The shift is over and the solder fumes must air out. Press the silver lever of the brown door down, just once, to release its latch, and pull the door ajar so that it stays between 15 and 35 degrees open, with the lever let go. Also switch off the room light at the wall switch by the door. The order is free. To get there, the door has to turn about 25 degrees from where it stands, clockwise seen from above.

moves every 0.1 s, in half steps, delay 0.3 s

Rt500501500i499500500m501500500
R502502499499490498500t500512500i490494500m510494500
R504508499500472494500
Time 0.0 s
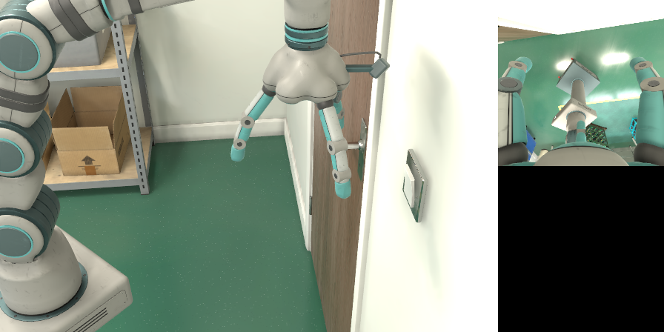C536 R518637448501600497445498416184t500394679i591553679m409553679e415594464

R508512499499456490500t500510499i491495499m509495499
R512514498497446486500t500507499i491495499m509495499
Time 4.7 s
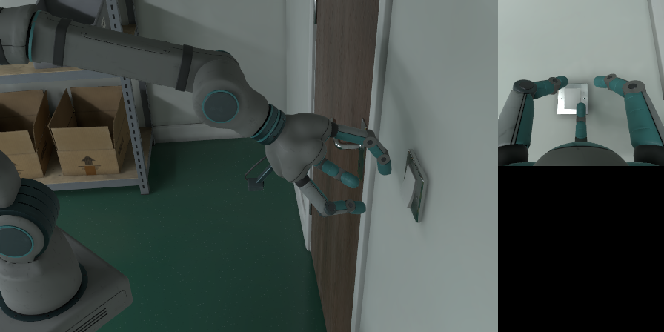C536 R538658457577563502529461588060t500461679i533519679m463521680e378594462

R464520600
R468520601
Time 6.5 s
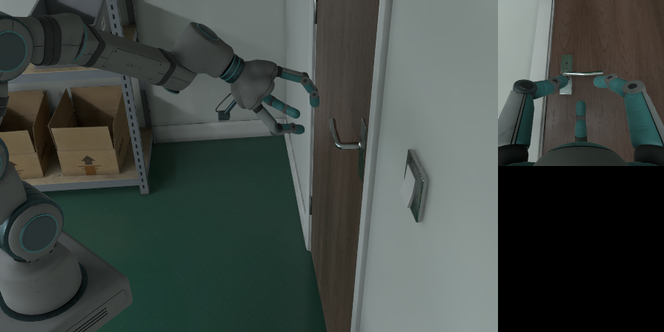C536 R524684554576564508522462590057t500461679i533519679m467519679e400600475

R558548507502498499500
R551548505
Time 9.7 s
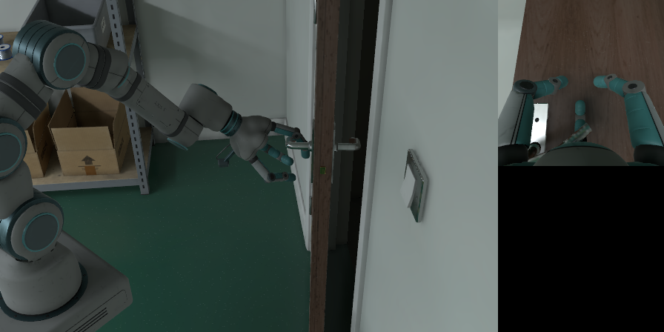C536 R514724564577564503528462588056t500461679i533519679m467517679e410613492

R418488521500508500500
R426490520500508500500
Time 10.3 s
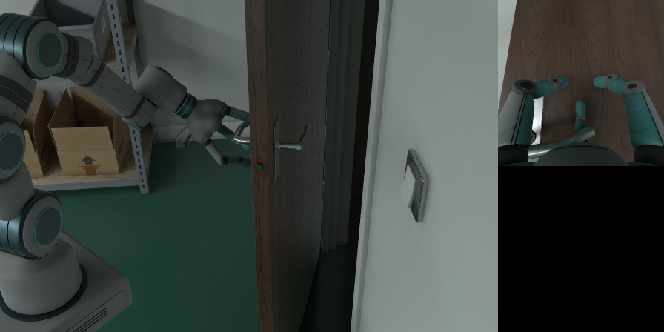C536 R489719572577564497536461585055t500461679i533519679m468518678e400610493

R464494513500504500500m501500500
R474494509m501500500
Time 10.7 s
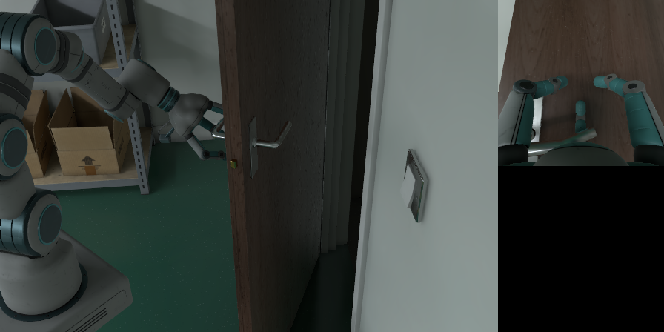C536 R479717576577564494538461584056t500461679i533519679m467518679e398610495

R494482500
R497466499
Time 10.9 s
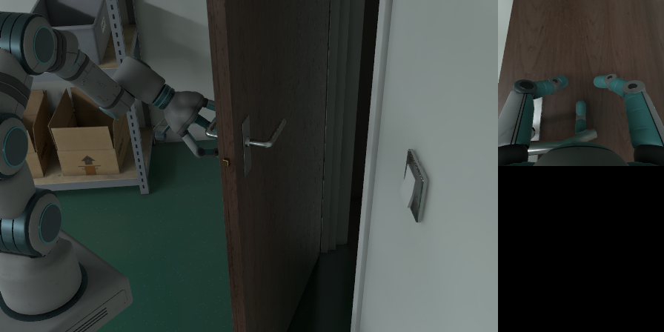C536 R477716577577564494539461584056t500461679i533519679m468519679e397610495

R496452499m499500500
R489442500
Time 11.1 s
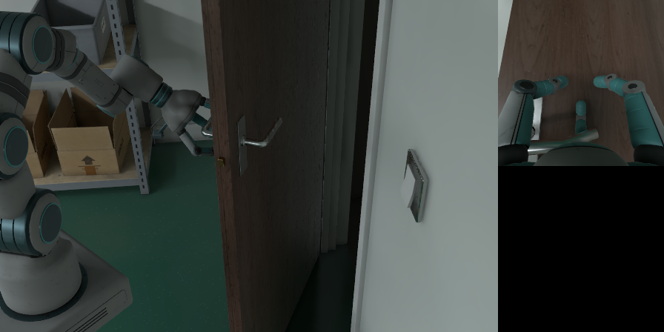C536 R476715577577564494539462584056t500461679i533519679m468519679e397609495

R481440500
R472442504
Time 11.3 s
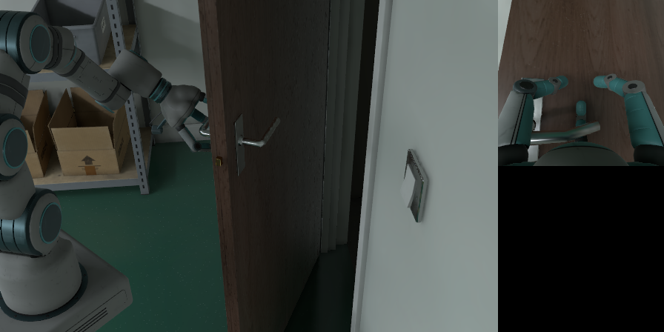C536 R476710577576564494539461584056t500462679i533519679m468519679e396608492

R463450505
R465458502
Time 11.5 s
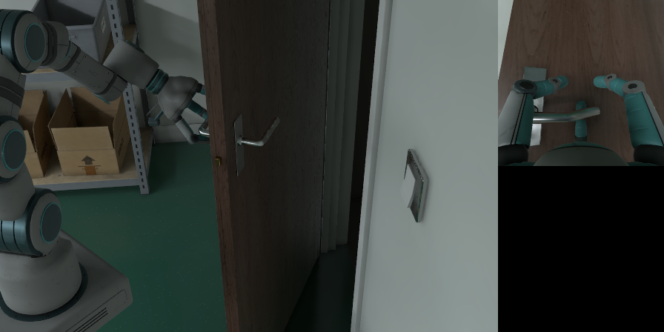C536 R474703577576564494539461584057t500462679i533519679m467519679e395606489

R468470501
R479482501
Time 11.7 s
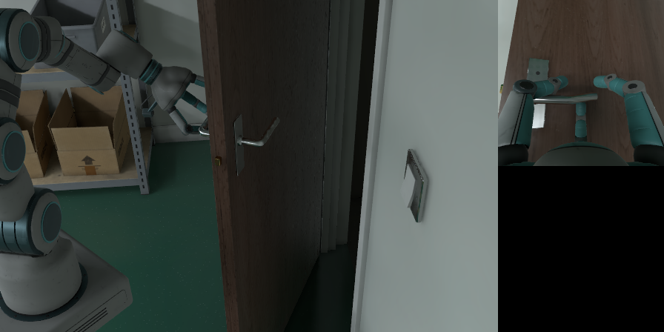C536 R470697577576564494539461584057t500461679i533519679m467519679e393604487

R490492501
hold
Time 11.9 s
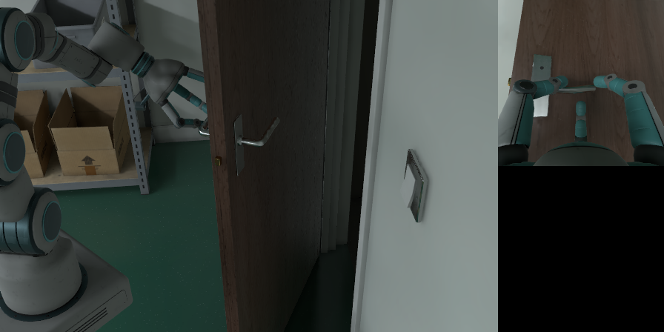C536 R466694577576564494539461584057t500461679i533519679m467519679e392604485

hold
R498498501t500499500i501501500m499501500
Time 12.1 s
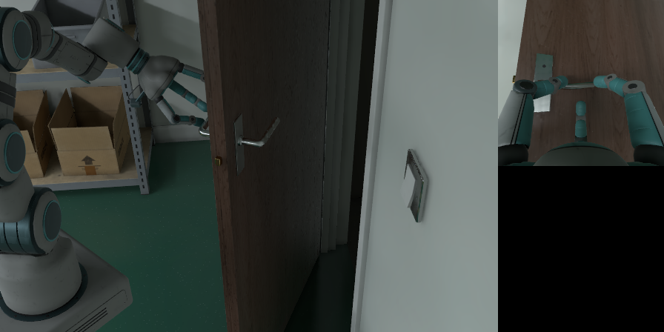C536 R465693578576564494539461583057t500461679i533519679m467519679e392603485

R488488502t500488500i512507500m489507500
R474476503t500476500i522512500m479512500
R461466503t500467500i529517500m471517500
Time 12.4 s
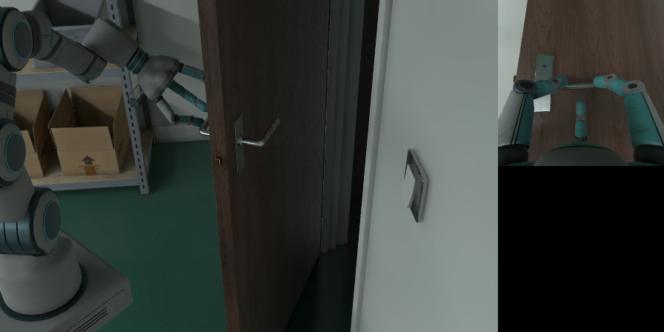C536 R465693578576564494539462584057t500461679i533519679m467519679e392603485

R455462504500502500500t500465500i532518500m468518500
R449458506t500464499i533519499m467519499
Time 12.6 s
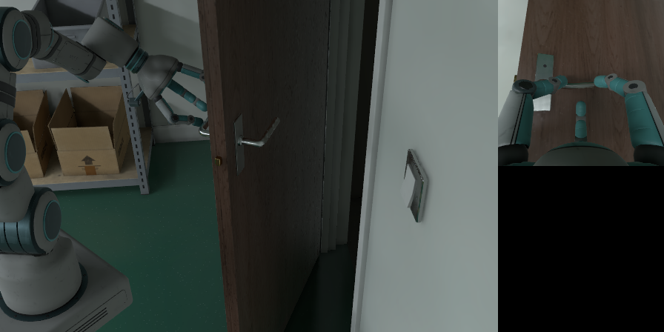C536 R463691578576564494539462584072t500454679i539523679m461523679e392603484

R448458504t500472500i528516499m472516499
R455460504
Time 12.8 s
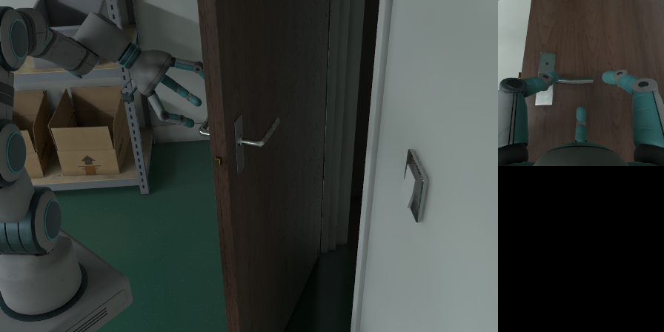C536 R459688578576564494539461584115t500431680i558534680m442534680e391602483

R463466503t500493500
R471476502t500495499i502501500m498501500
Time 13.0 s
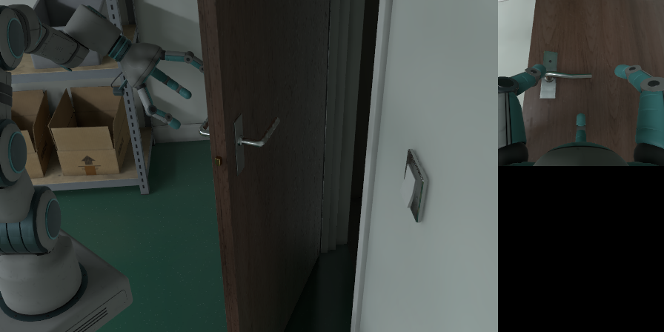C536 R454684579576564493540461583152t500413680i574543680m426543680e390602482

R479482501
R488490502t500499500
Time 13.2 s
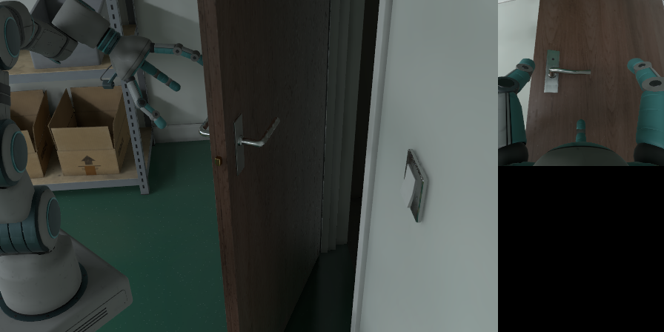C536 R449680579576564493540461583184t500398680i590552679m410552679e389601481

hold
hold
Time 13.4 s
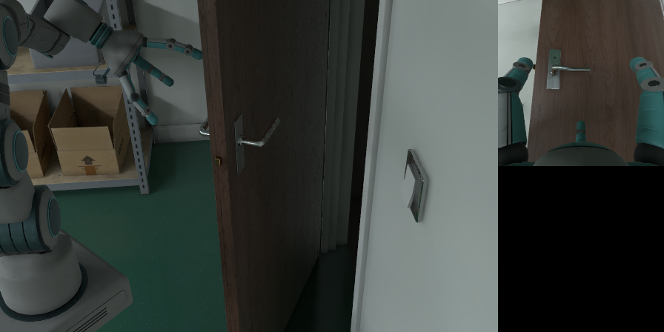C536 R445676579576564493540461583184t500394679i592553679m408553679e389601480

hold
hold
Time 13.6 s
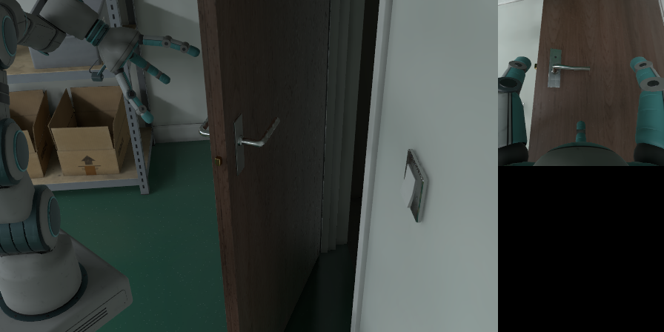C536 R444676580576564493540461583184t500393679i592553679m408553679e389601480

hold
hold
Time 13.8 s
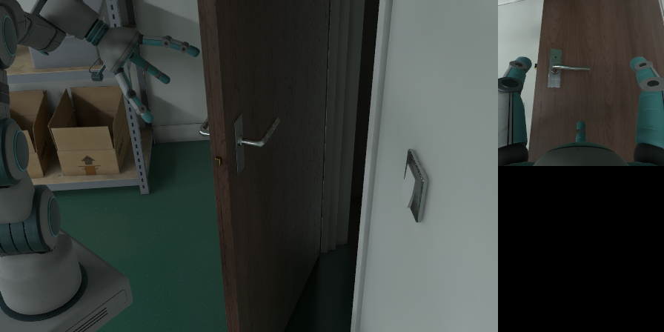C536 R444676580576564493540462583184t500394679i592553679m408553679e389601480

hold
hold
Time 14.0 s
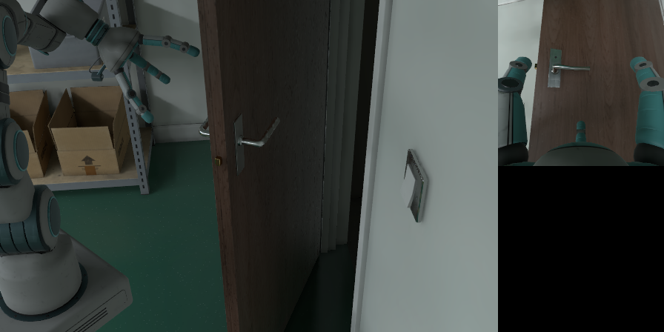C536 R444676580576564493540462583184t500394679i592553679m408553679e389601480

hold
hold
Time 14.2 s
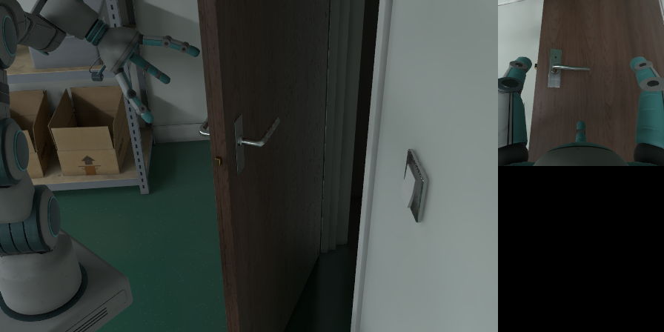C536 R444676580576564493540462583184t500394679i592553679m408553679e389601480

hold
hold
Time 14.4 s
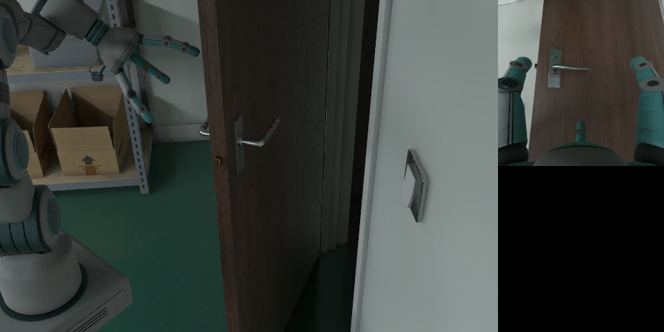C536 R444676580576564493540462583184t500394679i592553679m408553679e389601480

done
